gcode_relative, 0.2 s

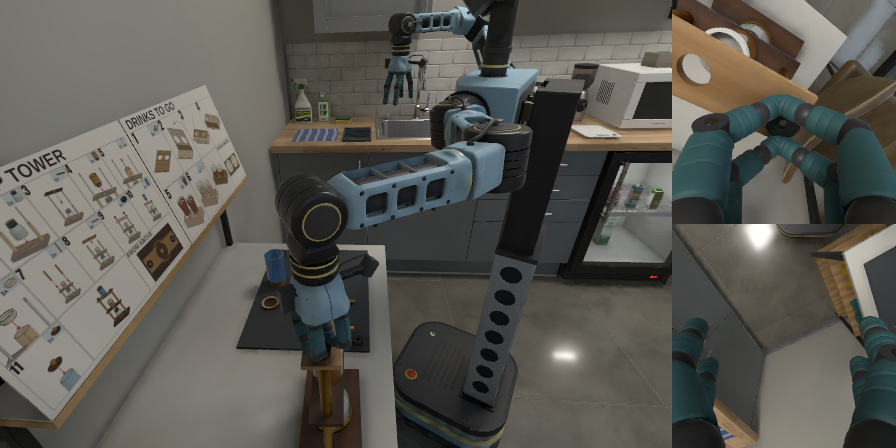R 378 -160 478, 0 0 -100, 0 100 0, 112, tips 19 -66 131, 19 66 131, -19 66 131, -19 -66 131. L 76 752 316, 0 0 -100, -87 48 0, 0, tips 20 0 125, 19 -5 128, -19 -5 129, -19 0 125. Base. Camera -142 1022 719, 49 -71 -50, -84 -55 -3

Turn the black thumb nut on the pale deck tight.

T2 G91 G1 X0.1 Y-0.7 Z0.0 A-0.1 B0.0 C-25.8 S0.0
T2 M100 (thumb) 0.0 19.3 11.6
T2 M100 (index) 0.0 -27.5 20.9
T2 M100 (middle) 0.0 -28.4 21.4
T2 M100 (ring) 0.0 27.7 20.1
